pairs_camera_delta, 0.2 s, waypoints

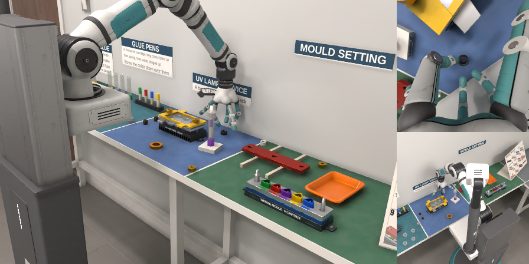R 106 -41 1658, -1 93 38, 83 -20 52, 40, tips 0 -28 146, 113 -37 129, 16 22 146, -16 23 147, -113 -37 129. Base. Camera 633, 1 -93 -37

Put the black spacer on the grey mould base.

position x=-1 y=+20 z=+9 rotation rx=-0.1 ry=+0.5 rz=+0.2 grip=+1 thumb thumb_x=+0 thumb_y=+0 thumb_z=+0 index index_x=+0 index_y=+0 index_z=+1 middle middle_x=+0 middle_y=+0 middle_z=+0 ring ring_x=+0 ring_y=+0 ring_z=+0 little little_x=+0 little_y=+0 little_z=+0
